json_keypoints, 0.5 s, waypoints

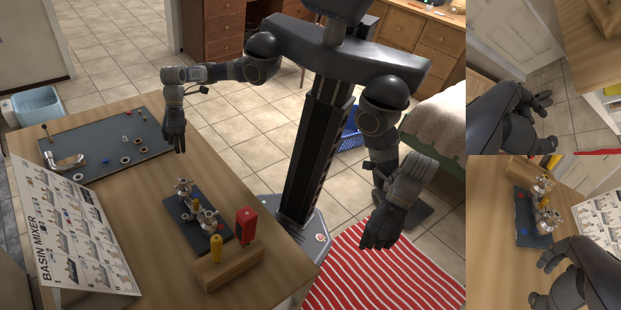R 400 -302 953, 0 1 -100, 74 67 1, 36, tips 15 22 125, 24 73 125, 6 72 125, -10 40 66, -21 39 59. L 346 350 956, 0 0 -100, -100 0 0, 18, tips 15 -24 125, 15 -69 125, 6 -44 74, -10 -40 66, -22 -39 59. Base. Camera 937 320 1693, -58 -43 -70, -62 78 4
{"right": {"points": [400.4, -303.8, 1073.2, 379.3, -321.0, 953.1, 420.6, -283.5, 953.4], "thumb": [15.0, 21.7, 124.6], "index": [23.5, 72.7, 125.4], "middle": [6.4, 72.3, 125.5], "ring": [-9.8, 40.2, 65.8], "little": [-21.0, 38.6, 59.0]}, "left": {"points": [345.2, 349.8, 1076.4, 326.8, 349.8, 956.4, 364.4, 349.8, 956.5], "thumb": [15.2, -23.9, 124.6], "index": [15.3, -69.3, 125.4], "middle": [6.2, -43.7, 74.3], "ring": [-10.0, -40.0, 66.0], "little": [-21.6, -38.9, 59.5]}, "base": [0.0, 0.0, 0.000]}

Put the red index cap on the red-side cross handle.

{"right": {"points": [370.1, -499.7, 1060.7, 344.4, -508.7, 940.6, 396.3, -488.5, 940.9], "thumb": [15.2, 21.5, 124.6], "index": [23.5, 72.4, 125.0], "middle": [6.4, 71.9, 125.7], "ring": [-9.9, 40.2, 65.9], "little": [-20.7, 38.6, 59.0]}, "left": {"points": [345.4, 349.7, 1076.2, 327.0, 349.7, 956.2, 364.5, 349.7, 956.3], "thumb": [15.1, -24.0, 124.7], "index": [15.2, -68.5, 125.0], "middle": [6.1, -43.0, 73.9], "ring": [-10.0, -40.0, 65.9], "little": [-21.4, -38.8, 59.5]}, "base": [-0.1, -0.1, 0.000]}
